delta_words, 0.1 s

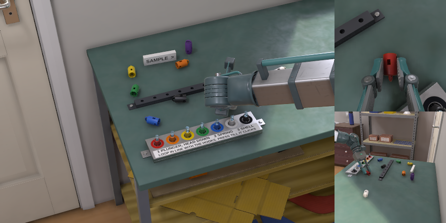R 120 1038 1178, 17 73 66, 97 0 -25, 21. Base. Camera 1059, -3 67 74, 100 5 0

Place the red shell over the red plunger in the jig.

R left 1 up 4 near 1 tipaway 0 close 20 B500500500
